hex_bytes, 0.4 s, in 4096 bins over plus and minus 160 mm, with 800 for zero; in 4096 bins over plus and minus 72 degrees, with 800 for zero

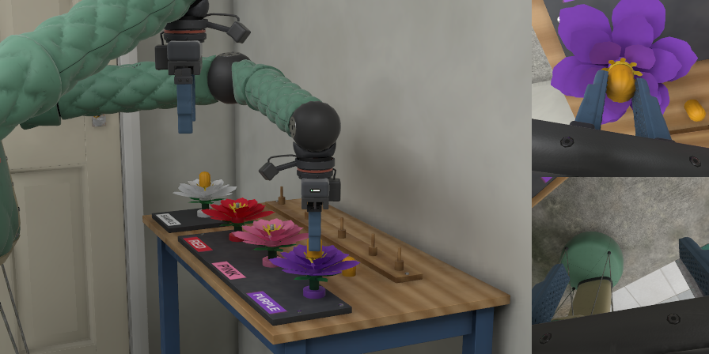R -122 203 1344, 0 100 0, 4 0 -100, 110. L 83 452 1520, 0 100 0, 4 0 100, 26. Camera 565, 0 21 98, 100 1 0

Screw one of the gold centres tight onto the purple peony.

8008008008008008000008017FD8047FD802D23D95
